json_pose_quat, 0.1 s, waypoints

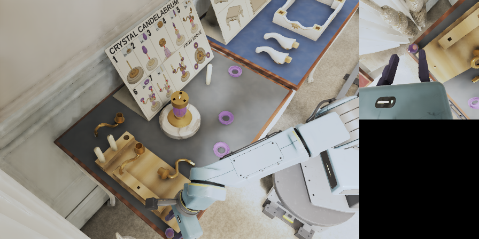R 736 335 97, 46 18 -87, 36 -93 -1, 44. Camera 708 526 878, 0 -55 -84, -100 1 -1
{"arm": {"position": [0.736, 0.335, 0.097], "rotation": [0.050, -0.950, -0.175, -0.254], "gripper": 0.044}}

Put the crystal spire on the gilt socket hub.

{"arm": {"position": [0.736, 0.334, 0.097], "rotation": [0.048, -0.951, -0.176, -0.251]}}
